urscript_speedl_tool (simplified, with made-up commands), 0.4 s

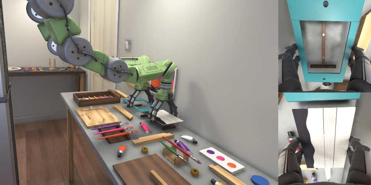R 150 368 981, 0 100 0, 88 0 48, 125, tips 18 -70 147, 18 71 147, -18 71 147, -18 -70 147. L 37 370 1182, 0 100 0, -87 0 -49, 126, tips 18 78 144, 18 -78 144, -18 -78 144, -18 78 144. Base. Camera 419, 2 25 97, 100 -7 0

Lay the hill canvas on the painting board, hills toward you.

right: speedl(in_tool([0.046, -0.059, -0.063, -0.05, 0.02, 0.00]), a=5)
right: rq_move(32)
right: set_thumb([0.000, 0.000, 0.000])
right: set_index([0.000, 0.000, 0.000])
right: set_middle([0.000, 0.000, 0.000])
right: set_ring([0.000, 0.000, 0.000])
left: speedl(in_tool([-0.068, 0.024, -0.069, 0.10, 0.00, 0.00]), a=5)
left: rq_move(3)
left: set_thumb([0.000, 0.000, 0.000])
left: set_index([0.000, 0.000, 0.000])
left: set_middle([0.000, 0.000, 0.000])
left: set_ring([0.000, 0.000, 0.000])
set_base([0.000, 0.000, 0.000])
